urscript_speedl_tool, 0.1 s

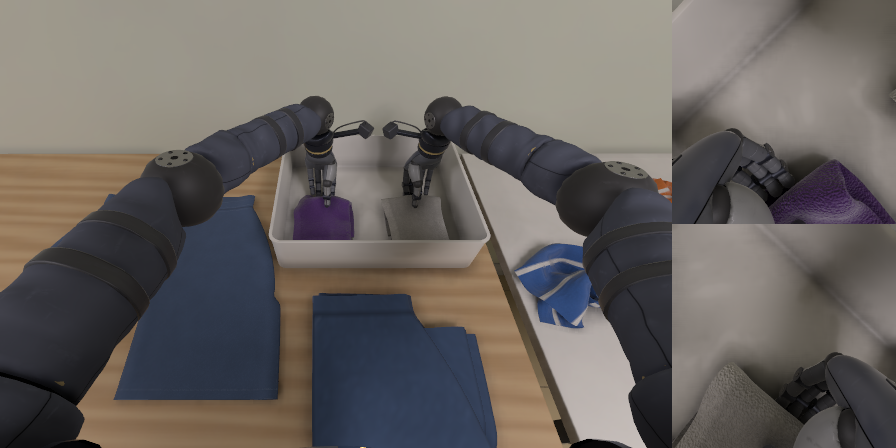R 192 549 511, 0 84 -55, -6 55 83, 31, tips 15 24 125, 21 69 126, 4 70 125, -12 70 121, -28 72 109. L -20 547 512, -1 84 -54, -7 -54 -84, 30, tips 15 -24 125, 21 -69 125, 4 -69 125, -12 -70 121, -27 -72 109. Base. Head 0 52. Camera 1391, 0 78 62, 100 0 0

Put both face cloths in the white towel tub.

speedl(in_tool([-0.003, 0.008, -0.064, -0.54, 0.03, -0.04]), a=5) # right
rq_move(154) # right
set_thumb([-0.004, -0.046, 0.000]) # right
set_index([0.000, 0.032, 0.000]) # right
set_middle([0.000, 0.032, 0.000]) # right
set_ring([0.000, 0.043, 0.000]) # right
set_little([0.000, 0.037, 0.000]) # right
speedl(in_tool([-0.011, -0.010, -0.070, 0.52, -0.02, 0.04]), a=5) # left
rq_move(156) # left
set_thumb([0.000, 0.041, 0.000]) # left
set_index([0.000, -0.043, 0.000]) # left
set_middle([0.000, -0.027, 0.000]) # left
set_ring([0.000, -0.033, 0.000]) # left
set_little([0.000, -0.043, 0.000]) # left
set_base([0.000, 0.000, 0.00])
set_head([0.00, 0.00])
